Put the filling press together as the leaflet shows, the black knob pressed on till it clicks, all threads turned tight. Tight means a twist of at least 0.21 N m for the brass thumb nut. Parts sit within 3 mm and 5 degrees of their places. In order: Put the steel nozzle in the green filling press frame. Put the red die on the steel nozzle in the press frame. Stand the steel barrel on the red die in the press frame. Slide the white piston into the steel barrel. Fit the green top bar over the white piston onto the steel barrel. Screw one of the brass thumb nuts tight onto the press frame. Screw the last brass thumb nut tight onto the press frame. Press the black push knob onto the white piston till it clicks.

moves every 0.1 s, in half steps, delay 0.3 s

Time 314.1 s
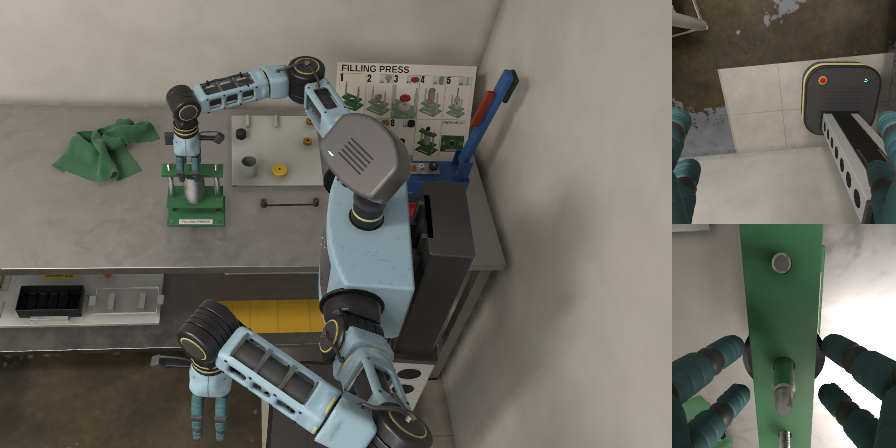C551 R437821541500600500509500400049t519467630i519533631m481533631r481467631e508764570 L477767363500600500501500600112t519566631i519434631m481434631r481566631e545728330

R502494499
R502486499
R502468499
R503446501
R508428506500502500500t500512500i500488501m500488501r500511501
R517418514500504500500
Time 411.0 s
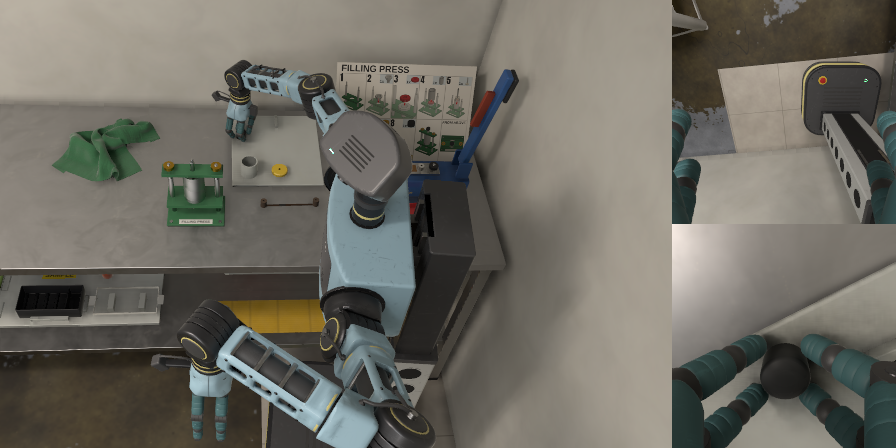C551 R462858618500600500535500594016t518484632i519516631m481516631r481483631e517777571 L477767363500600500501500600112t519566631i519434631m481434631r481566631e545727331

Ri500499500r500506500
Rt500505498i500496498m500494498r500504498
Rt500509496i500492496m500488495r500508496
Rt500511496i500486494m500484493r500512494
R502500499
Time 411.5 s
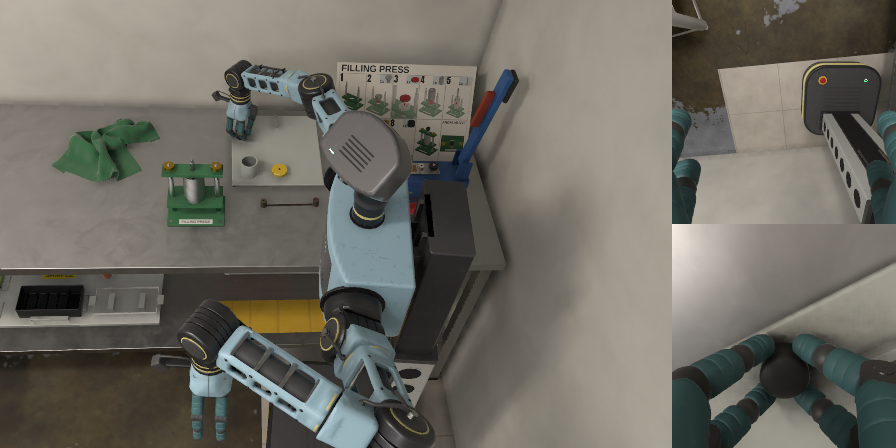C551 R462858618500600500535500594010t518487632i519514631m481514632r481488632e517777571 L477767363500600500501500600112t519566631i519434631m481434631r481566631e545727331

Ri500488495m500487495
Rm500488495
hold
hold
R501492496
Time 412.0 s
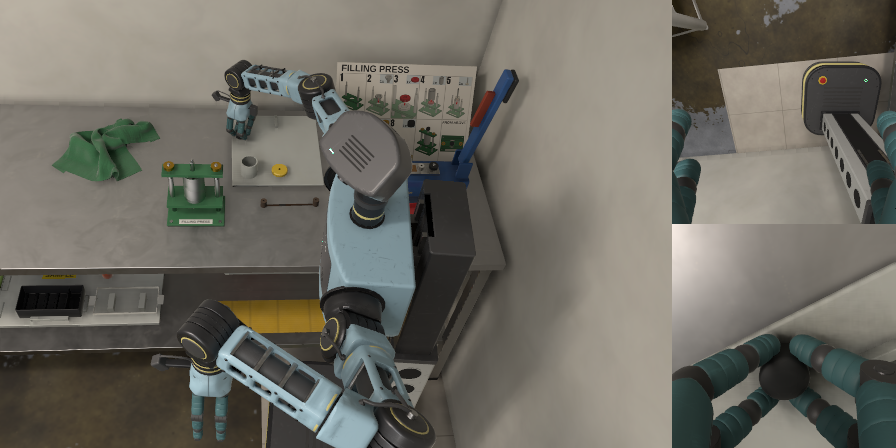C551 R462858618500600500535500594005t519490631i519511630m481511630r481489630e517777571 L477767363500600500501500600112t519566631i519434631m481434631r481566631e545727331

R499482490
R494462475500498500500
R488442455
R480422429500494500500
R474410408500494500500
R470402388498492501500
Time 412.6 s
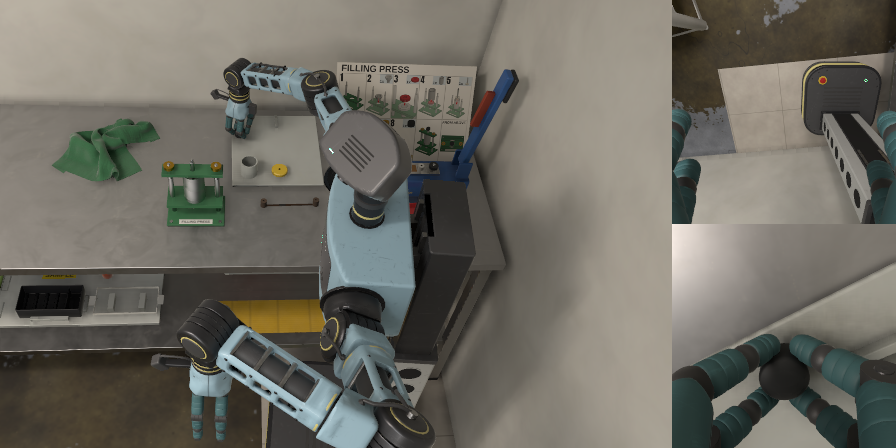C551 R461853615500600500534500594005t519490631i519511630m481511630r481489630e520774573 L477767363500600500501500600112t519566631i519434631m481434631r481566631e545727331

R467398378498492501500
R463398373498490501500
R462398371498490501500
R462400371497490499500
R462400371497490499500
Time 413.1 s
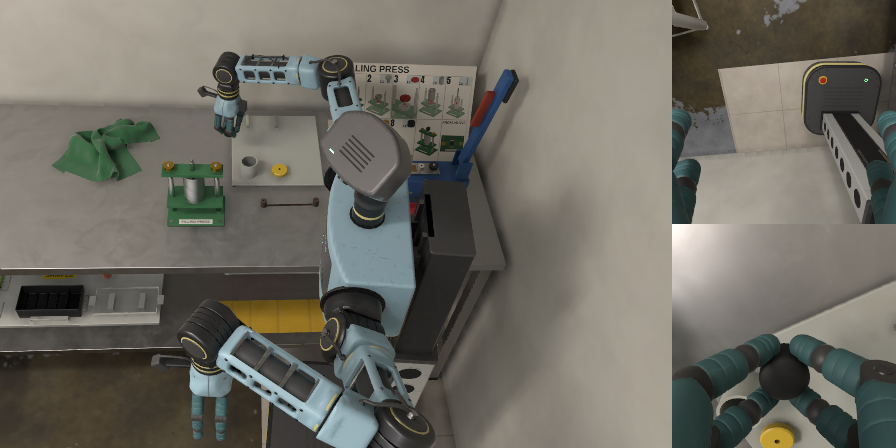C551 R454833593499600501529499596005t519490631i519511630m481511630r481489630e528764575 L477767363500600500501500600112t519566631i519434631m481434631r481566631e545727331

R462400371497490499500
R463402373498490501500
R463412373500490500500
R464428377500490500500e420518477
R466458389
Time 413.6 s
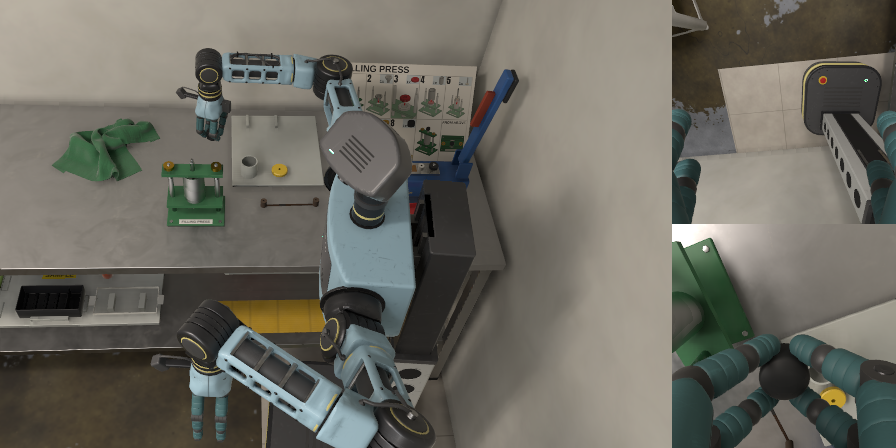C551 R446812566499600500522500598005t519490631i519511630m481511630r481489630e522766574 L477767363500600500501500600112t519566631i519434631m481434631r481566631e545727331

R471484406497494499500
R481506431497494499500
R488516454
R496514474
hold
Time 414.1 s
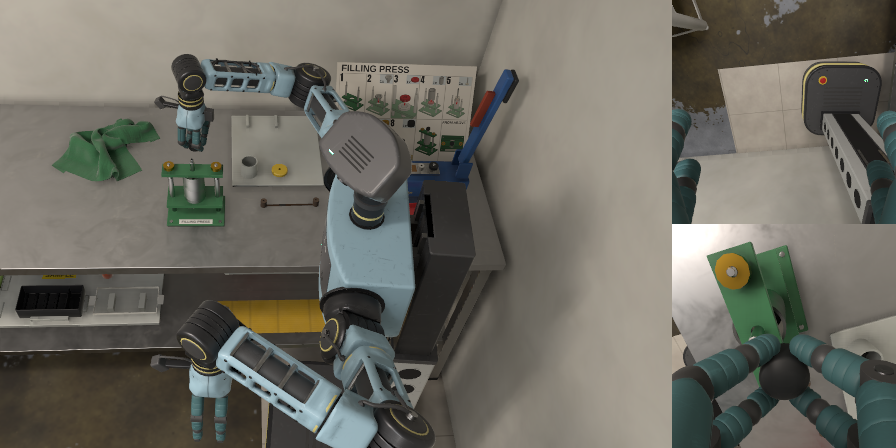C551 R439803544500600500517500599005t519490631i519511630m481511630r481489630e508770570 L477767363500600500501500600112t519566631i519434631m481434631r481566631e545727331

hold
R502502499
hold
hold
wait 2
R503502501
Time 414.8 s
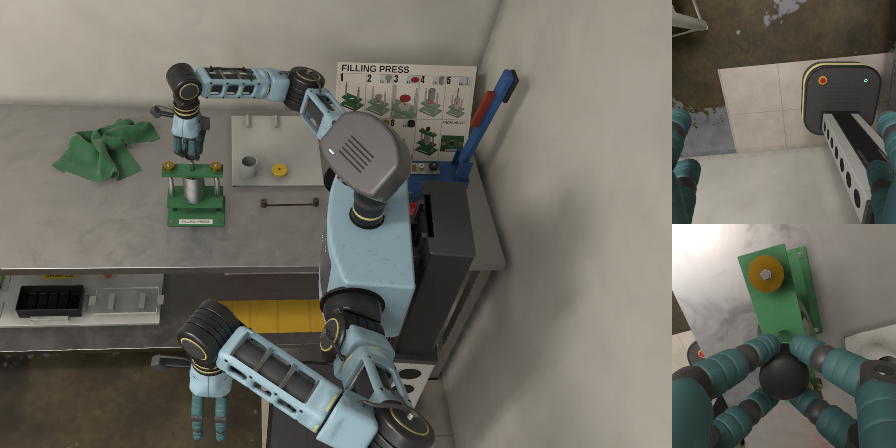C551 R438805541500600500516500599005t519490631i519511630m481511630r481489630e507771569 L477767363500600500501500600112t519566631i519434631m481434631r481566631e545727331

Rt499509496m501489496r501510496
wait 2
R502504499
R502506499
R502514499
R503520501
R503524501
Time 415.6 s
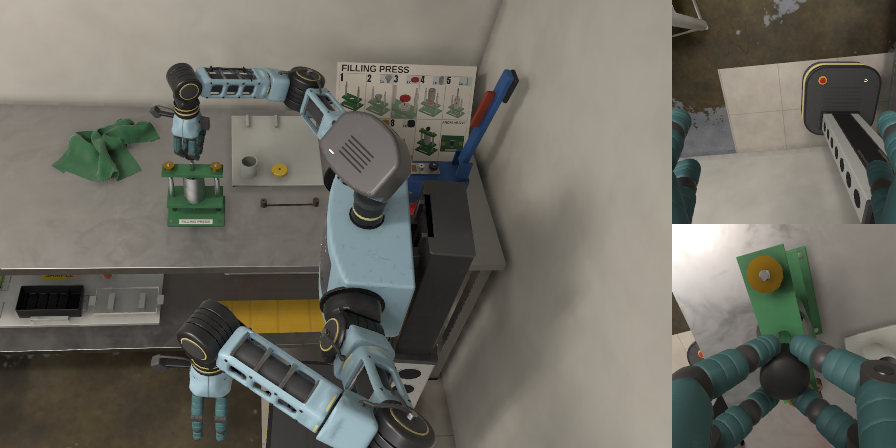C551 R438805541500600500516500599005t519490630i519511630m481511631r481490630e507771569 L477767363500600500501500600112t519566631i519434631m481434631r481566631e545727331

R503524501
R502520499
R502514499
hold
hold
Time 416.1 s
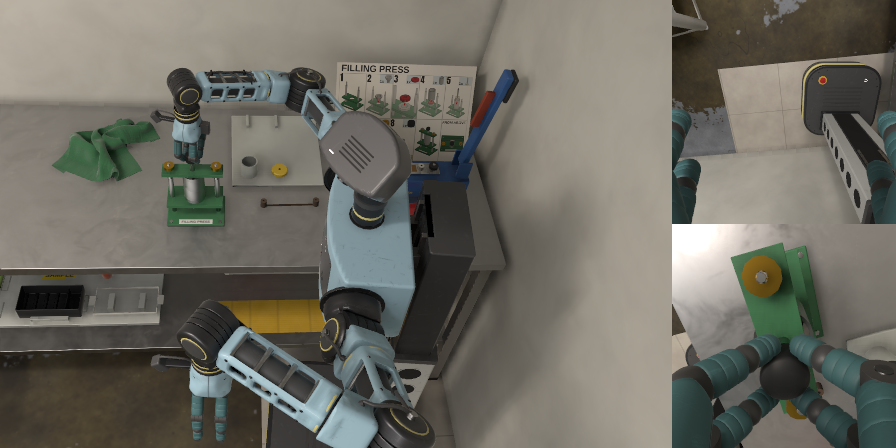C551 R438809541500600500516500599005t519491630i519511630m481511631r481490630e508772569 L477767363500600500501500600112t519566631i519434631m481434631r481566631e545727331

hold
R502504499t499515492i501478488m501478488r501521489
R502506499t499524485i501465476m501465476r501534477
R502510499t499528481i501460469m501460468r501538470
R502514499
R502520499t499524484i500464471r500537469
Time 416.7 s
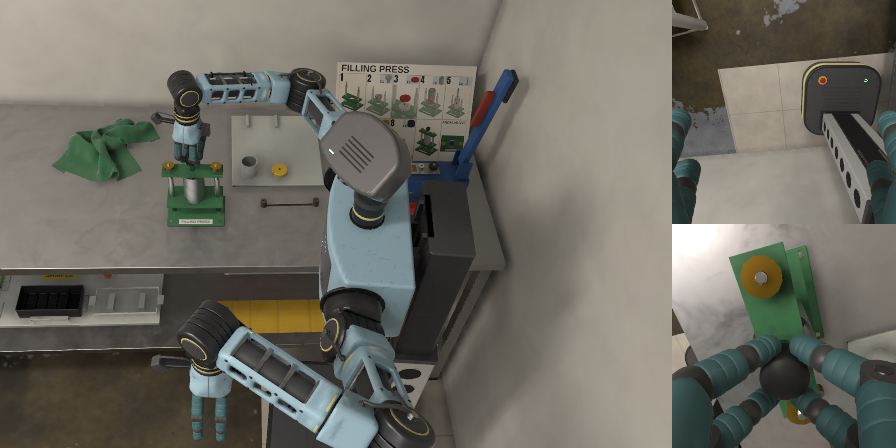C551 R438810541500600500516500599003t519491630i519510630m481510630r481491630e508772569 L477767363500600500501500600112t519566631i519434631m481434631r481566631e545727331

R503522501t499522485i500465472r500536471
R501526502
R501530502
R501530502
R501532502
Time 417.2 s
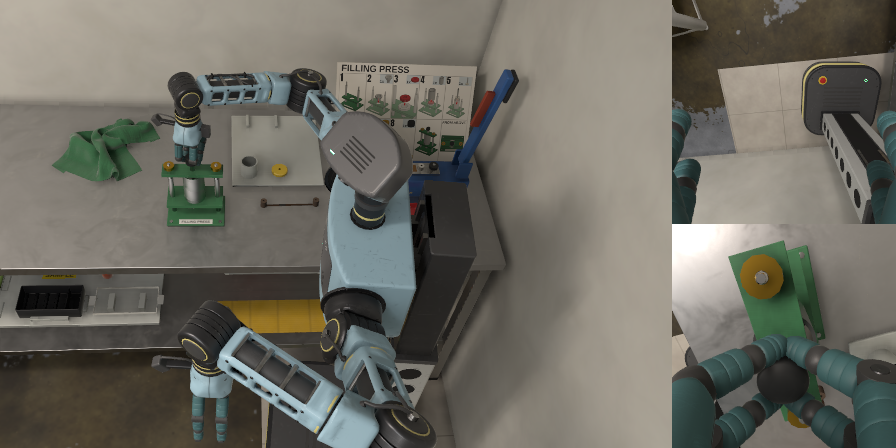C551 R439811541499600500516500599000t520496627i519507628m481506629r481493628e508772569 L477767362500600500501500600112t519566631i519434631m481434631r481566631e545727331

hold
R499532503
hold
hold
R499532503
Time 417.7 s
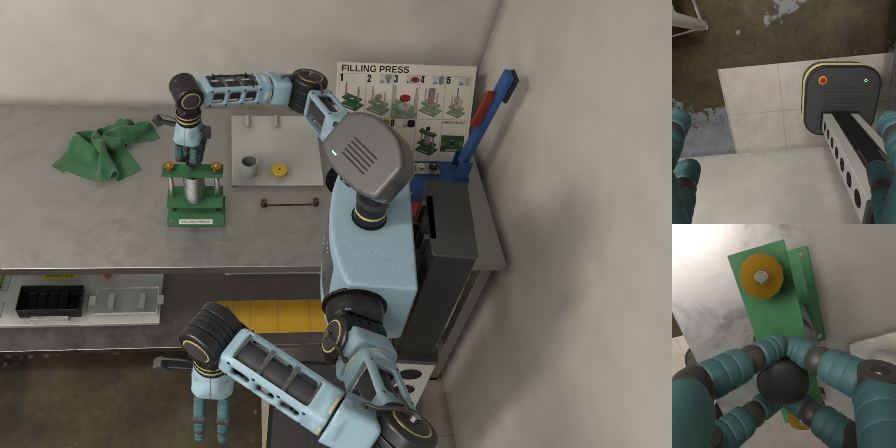C551 R439812541499600500516500599000t520496627i519507628m481505628r481494628e508773569 L478767362500600501501499600112t519566631i519434631m481434631r481566631e545727331

R499534503
hold
R499536503
R499534503t498519487i500466474m500466472
Rt497517489m500467473r500535473
hold
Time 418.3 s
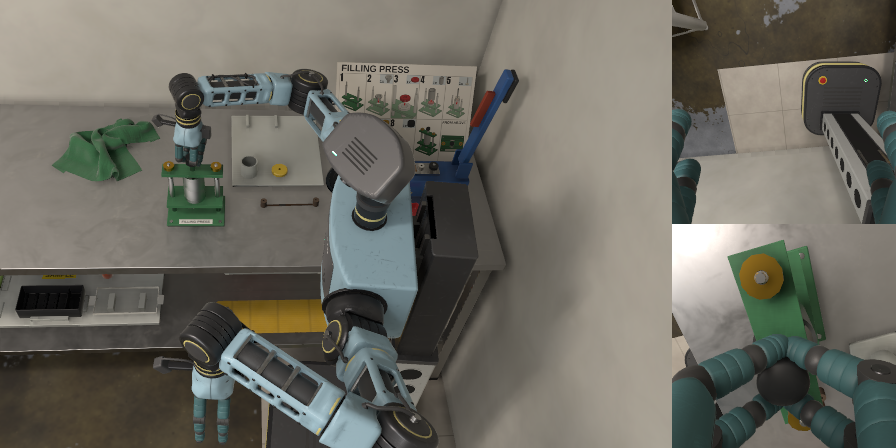C551 R439812541499600500516500599000t521500625i519506627m481504627r481493628e508773569 L478767362500600501501499600112t519566631i519434631m481434631r481566631e545727331

hold
R499522503t497514491i500465472
R499512503
R499498503
R499486503
R500472500
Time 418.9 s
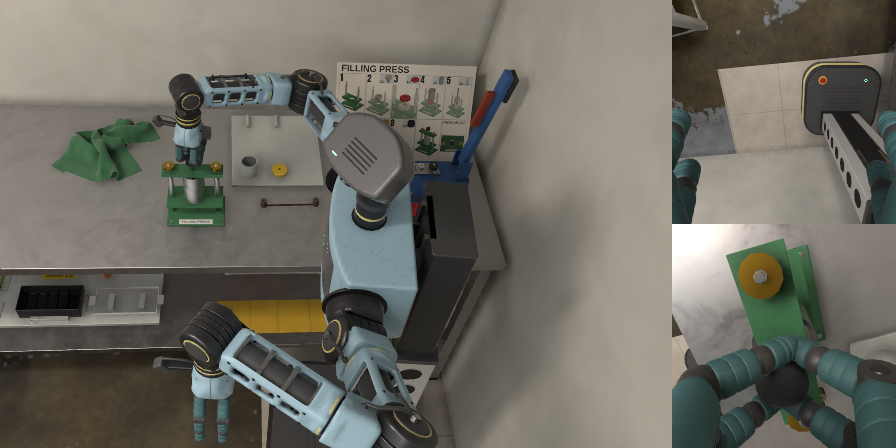C551 R439812541500600500516500599000t521503624i519507628m481504627r481493628e508773569 L478767362500600500501500600112t519566631i519434631m481434631r481566631e545727331

R502460499m500467473
R504456499
R504460499
R502468499
R502476499
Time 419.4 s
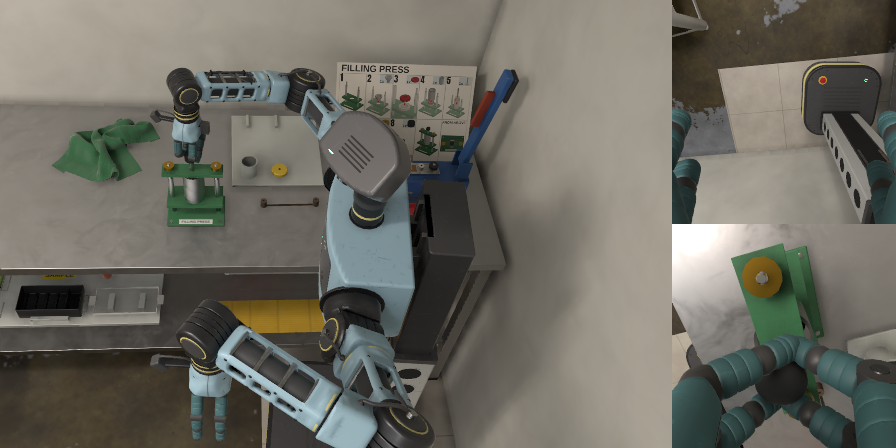C551 R438807541500600500516500599000t521503624i519507628m481504628r481493628e507772569 L477767363500600500501500600112t519566631i519434631m481434631r481566631e545727331

R503484501r500536472
hold
hold
hold
R502502499
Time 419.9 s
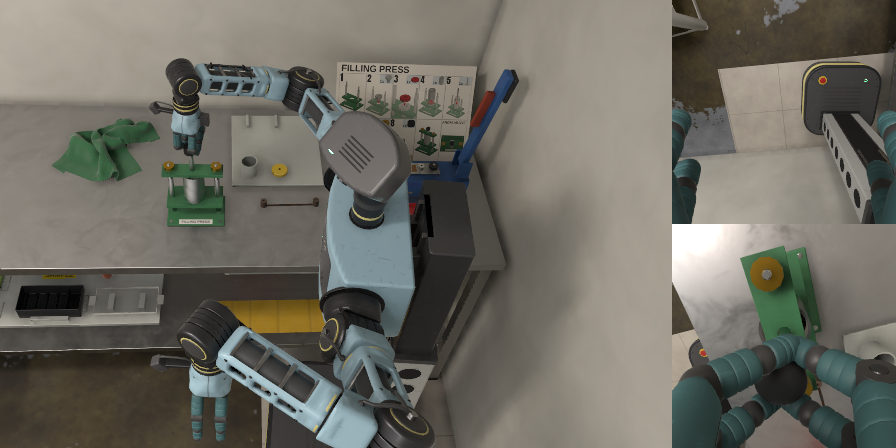C551 R438801541500600500516500599000t521503624i519507629m481503628r481493628e506771568 L477767363500600500501500600112t519566631i519434631m481434631r481566631e545727331

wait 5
R502506499
R502510499
R503518501
R503526501
R503534501
R504540499503500501500
